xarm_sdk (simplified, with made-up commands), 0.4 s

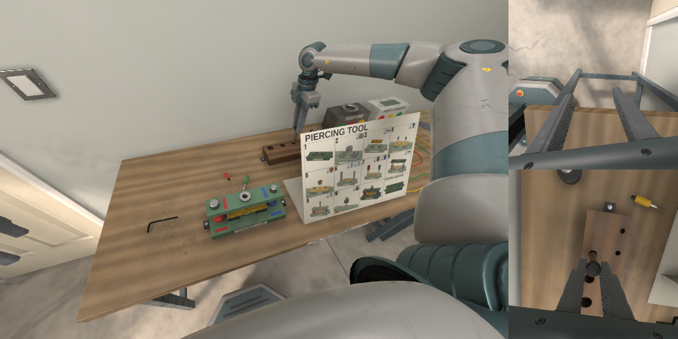R 659 -379 986, 0 0 -100, -100 0 0, 21. L 422 480 991, 0 0 -100, 98 21 0, 60. Base. Head -17 48. Camera 130 -23 1409, 63 -20 -75, -30 -96 0
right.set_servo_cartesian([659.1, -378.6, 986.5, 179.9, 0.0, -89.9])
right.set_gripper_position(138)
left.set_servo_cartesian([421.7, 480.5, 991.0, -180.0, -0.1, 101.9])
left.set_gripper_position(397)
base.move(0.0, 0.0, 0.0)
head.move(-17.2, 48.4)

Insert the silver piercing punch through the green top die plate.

right.set_servo_cartesian([619.2, -331.6, 1077.5, 179.9, 0.0, -89.9])
right.set_gripper_position(0)
left.set_servo_cartesian([421.5, 480.5, 990.8, -179.9, -0.1, 101.9])
base.move(0.1, 0.0, 0.0)
